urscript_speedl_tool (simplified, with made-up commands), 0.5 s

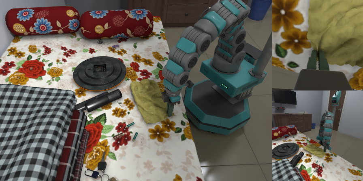R 146 757 619, 0 100 0, -29 0 96, 4. Camera 771, -1 70 71, 100 1 0

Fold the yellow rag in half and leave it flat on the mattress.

speedl(in_tool([0.004, 0.004, -0.021, 0.00, 0.00, 0.00]), a=5)
rq_move(255)
